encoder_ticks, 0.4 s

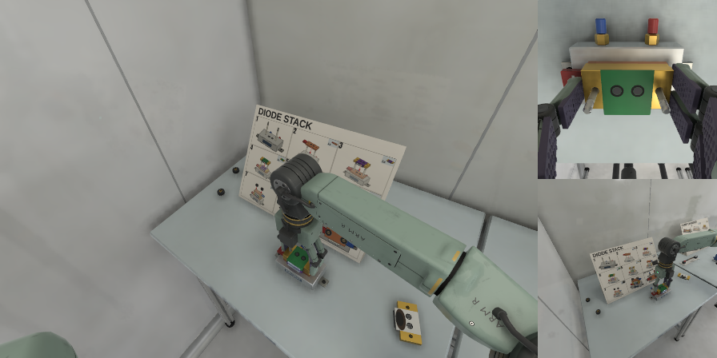R joints 22 111 -77 117 -65 91 82, 530 270 62, 0 0 -100, 28 -96 0, 75. Torso joints 590. Base. Camera 332 11 612, 36 64 -67, 81 -57 -11
2294,3311,1170,3377,1303,3087,2980,75,590,0,0,2048

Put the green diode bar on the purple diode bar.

2294,3310,1169,3378,1302,3086,2981,86,590,0,0,2048
